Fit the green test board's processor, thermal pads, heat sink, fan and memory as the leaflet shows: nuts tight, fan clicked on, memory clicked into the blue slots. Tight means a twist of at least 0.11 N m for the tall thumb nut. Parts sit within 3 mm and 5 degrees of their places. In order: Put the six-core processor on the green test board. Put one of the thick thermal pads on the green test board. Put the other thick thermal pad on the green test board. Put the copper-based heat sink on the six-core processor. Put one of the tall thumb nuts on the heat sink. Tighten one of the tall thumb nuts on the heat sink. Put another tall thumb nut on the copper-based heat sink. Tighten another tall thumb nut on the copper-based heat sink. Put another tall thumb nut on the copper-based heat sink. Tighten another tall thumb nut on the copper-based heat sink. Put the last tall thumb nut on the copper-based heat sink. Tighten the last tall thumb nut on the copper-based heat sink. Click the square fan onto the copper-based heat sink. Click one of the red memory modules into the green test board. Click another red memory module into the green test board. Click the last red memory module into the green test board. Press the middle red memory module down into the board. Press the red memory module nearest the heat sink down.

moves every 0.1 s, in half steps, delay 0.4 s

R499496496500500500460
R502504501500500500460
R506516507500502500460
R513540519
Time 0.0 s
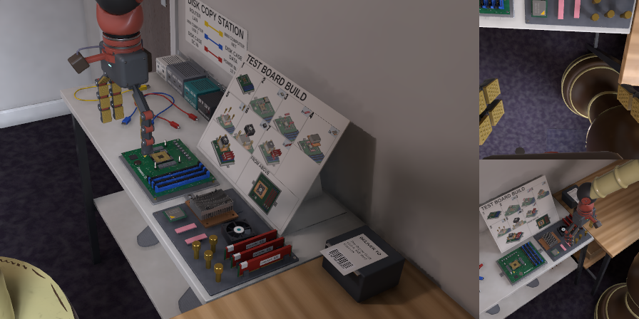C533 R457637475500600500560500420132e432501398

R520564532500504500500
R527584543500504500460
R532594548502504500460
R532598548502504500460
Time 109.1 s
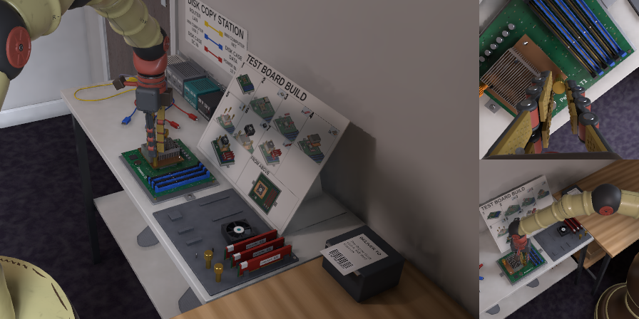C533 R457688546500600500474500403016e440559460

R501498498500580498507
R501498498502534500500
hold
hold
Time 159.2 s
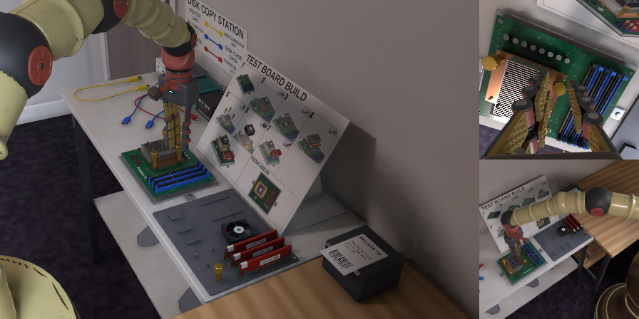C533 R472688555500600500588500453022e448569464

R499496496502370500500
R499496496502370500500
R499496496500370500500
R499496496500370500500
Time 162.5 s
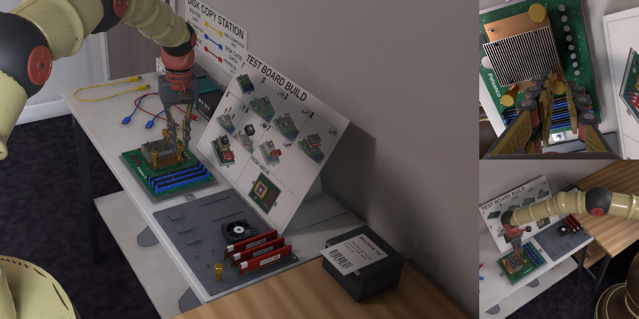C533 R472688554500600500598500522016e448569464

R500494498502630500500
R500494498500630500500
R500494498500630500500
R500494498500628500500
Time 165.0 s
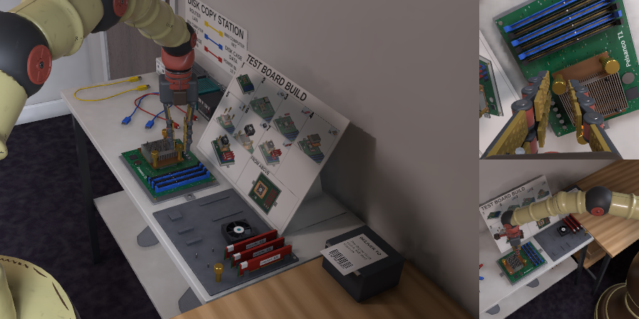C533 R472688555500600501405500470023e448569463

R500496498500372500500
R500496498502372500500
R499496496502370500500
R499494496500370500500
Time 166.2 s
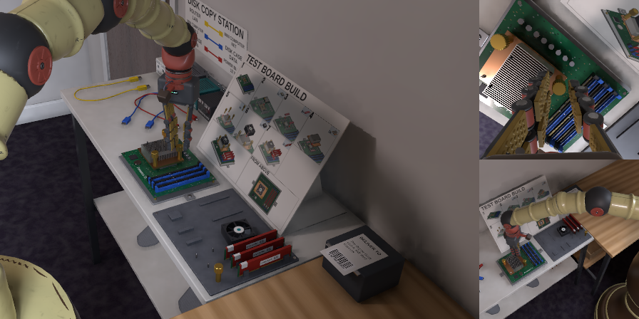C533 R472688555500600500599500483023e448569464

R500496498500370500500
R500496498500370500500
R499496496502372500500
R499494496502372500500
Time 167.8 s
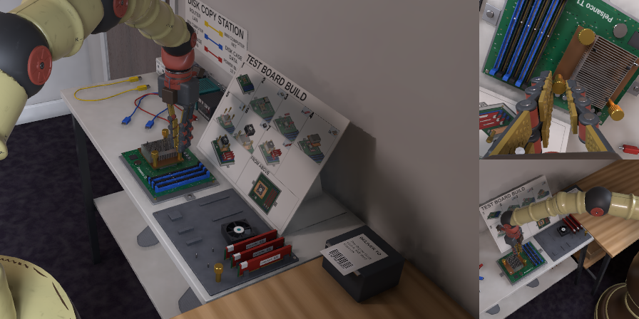C533 R472688555500600500413500549016e448569464

R499494496500620500500
R499494496500620500500
R499494496500618500500
R499494496500618500500
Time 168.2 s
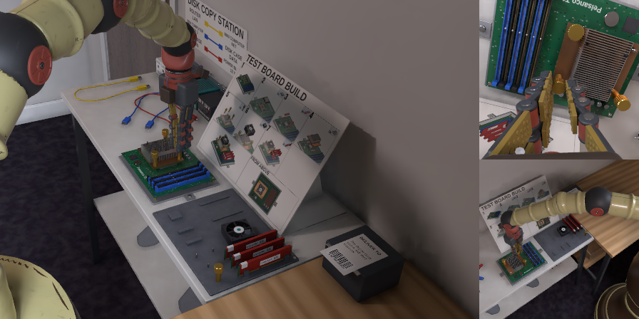C533 R472688555500600500430500571016e448569464

R499494496500618500500
R499494496500620500500
R497494497500620500500
R498494499500620500500
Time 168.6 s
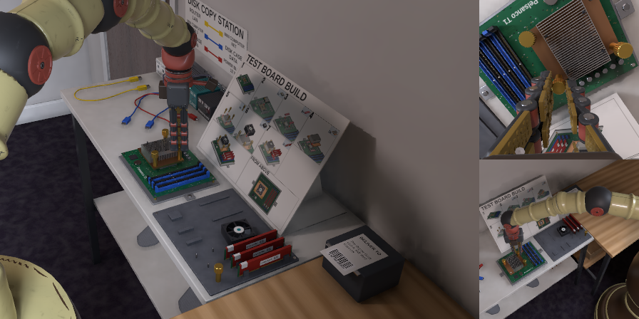C533 R472688555500600500505500600016e448569463

R498494499500618500500
R500494498500618500500
R500494498502620500500
R500494498502620500500
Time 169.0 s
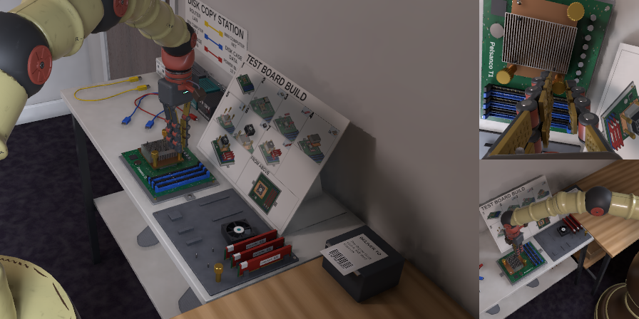C533 R472688554500600500577499564016e448569463

R500494498502620500500
R500494498500618500500
R500494498500618500500
R500494498502618500500
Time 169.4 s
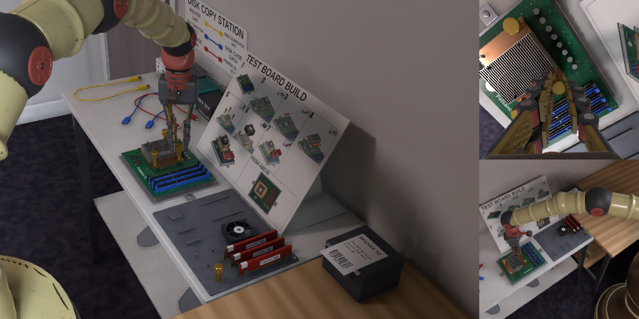C533 R472688554500600500599500487016e448569464

R500494498502620500500
R500494498502620500500
R501494498502618500500
R501494498500608500500
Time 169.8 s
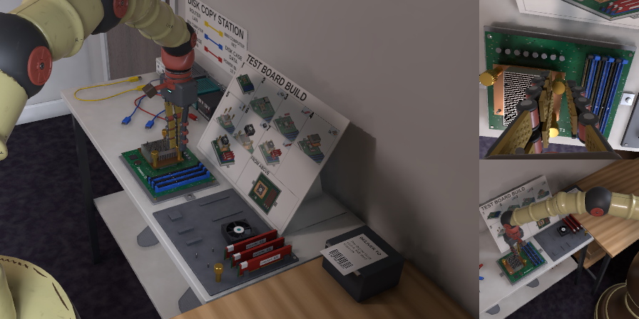C533 R472688554500600500558500419016e448569464

R501494498500596500500
R501494498502582500500
R501494498502572500500
R501494498500560500500
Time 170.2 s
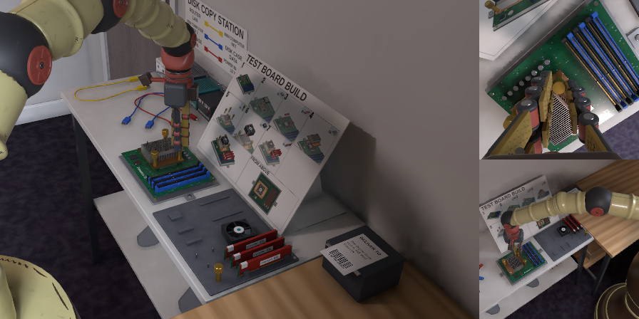C533 R472688555500600500480500402016e448569464

R501494498500550500500
R501494498500546500500
R500494498501544498500
R500494498501544498500
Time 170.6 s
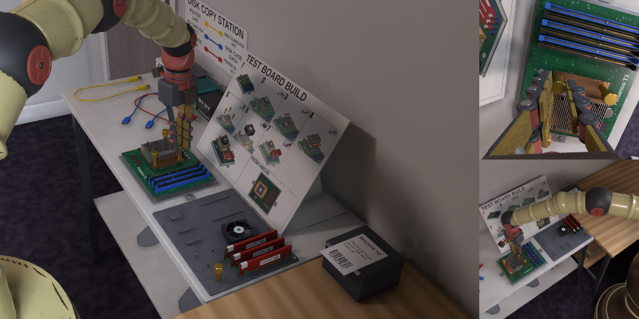C533 R472688555500600501429500430016e448569463

R500494498502544500500
R501494498500544500500
R501494498500542500500
R501494498500528500500
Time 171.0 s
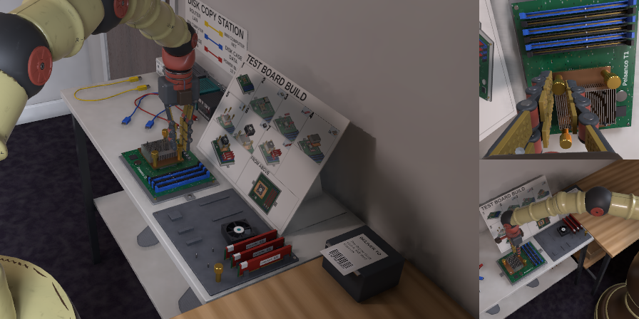C533 R472688554500600500410500457016e448569464

hold
hold
R501494498502502500510
R501494498502502500508
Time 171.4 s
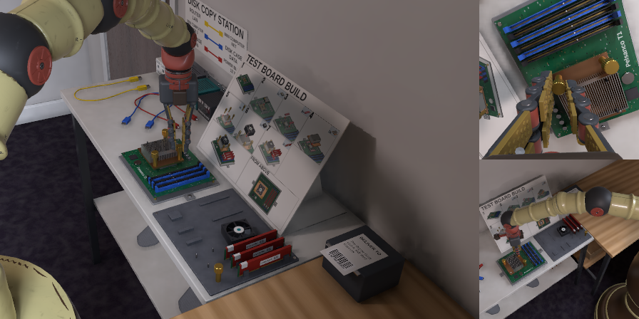C533 R472688555500600500401500485015e448569464

hold
hold
hold
R499496494
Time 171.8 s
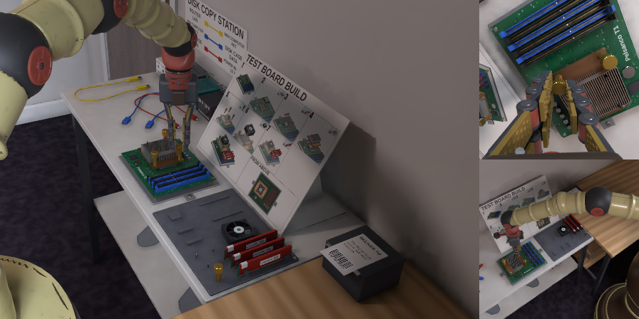C533 R472688555500600500400500490015e448569464

R497494495
R499482494500498498500
R500470490500496498503
R507462469500484500500
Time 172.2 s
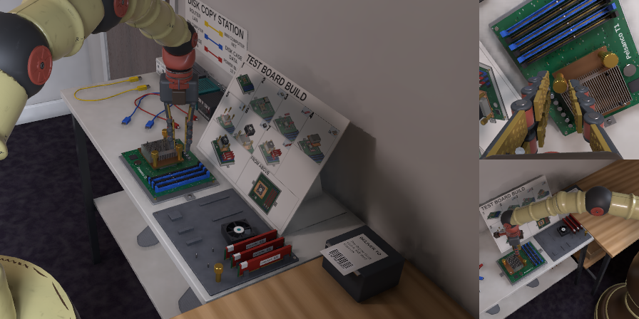C533 R472688555500600501400500491023e448569463

R515464443500470502500
R524478414500454502500
R529490400500444500500
R530500390498438500500
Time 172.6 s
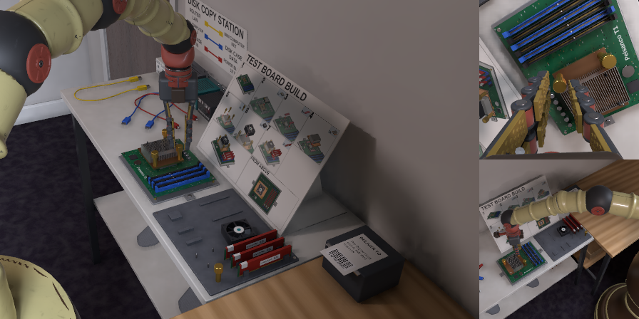C533 R472686554501600500401501490024e447567463

R532502389498436500500
R532502387498436500500
R531502385500436498500
R531502385500436498500
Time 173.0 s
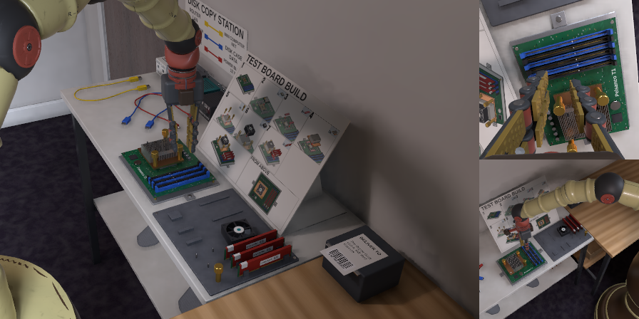C533 R476682540500600501407500462027e450553455

R531502383498436500500
R533502385498434500500
R533502385498434500500
R533502385498434499500
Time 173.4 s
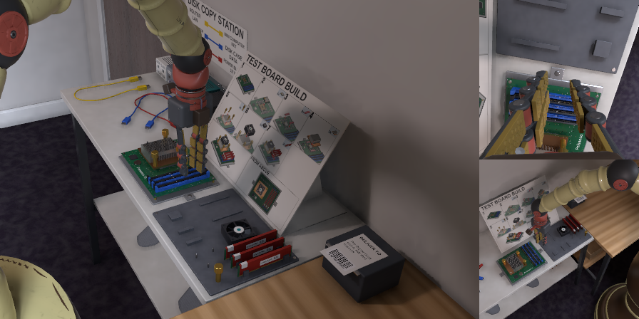C533 R483683518500600501432501426027e454542444

R531502385498436499500
R531502385498436499500
R532502387498436500500
R530502394498440500500
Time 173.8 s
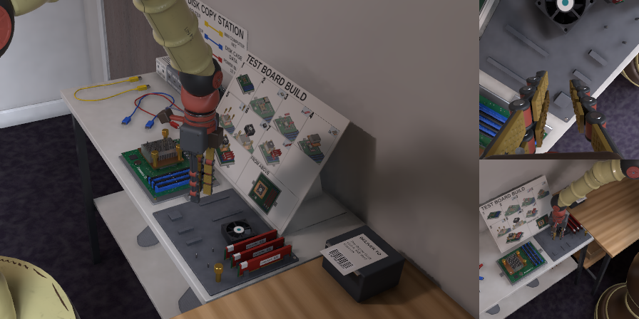C533 R489684495500600501472501404027e458534434

R528502405500444498500
R521506419500452498500
R517510436498462499500
R510514458498476500500
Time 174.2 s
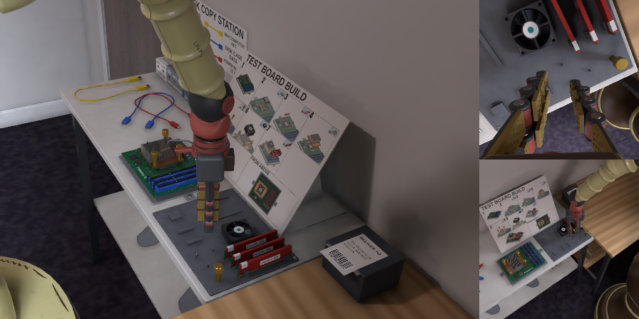C533 R496685473500600501516501401026e463529423

R507514478498488500500
R501508489
hold
hold
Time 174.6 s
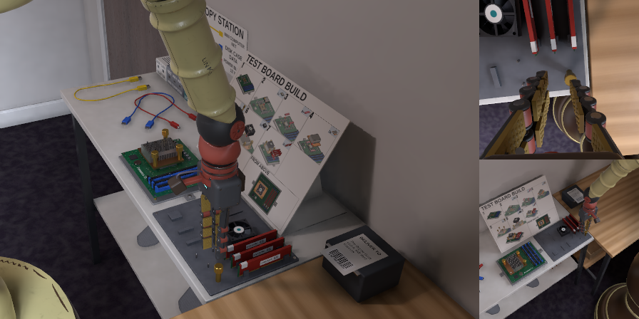C533 R501687456500600501548501412026e466527415

R499508496
R500520498501500498500
R500526498
R500518500
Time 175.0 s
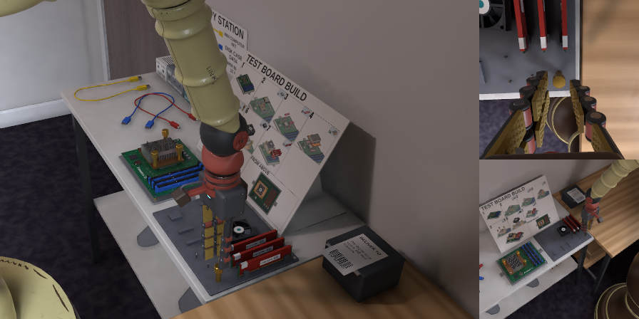C533 R502689453500600500552500415027e468528415

R499510496500500500500
hold
hold
R500496498500500500473
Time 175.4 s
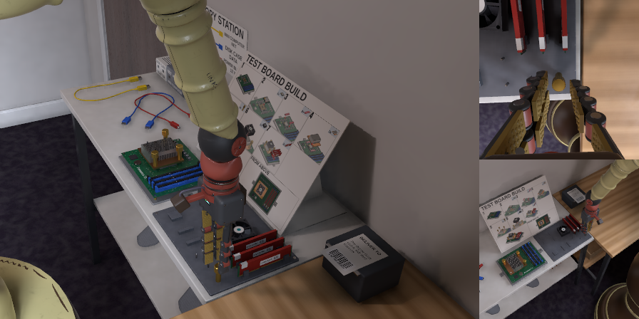C533 R502693453501600500552500415027e469531417

hold
hold
hold
hold
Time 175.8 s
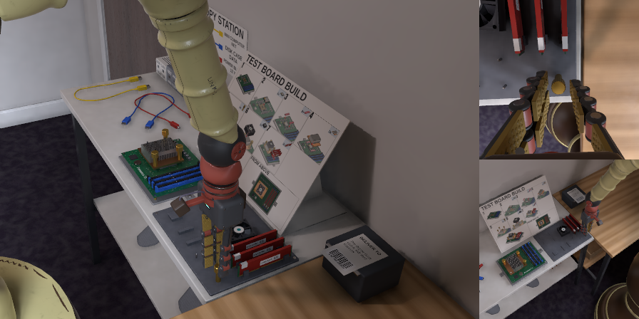C533 R502695453501600500552500415026e470532417

hold
hold
hold
hold
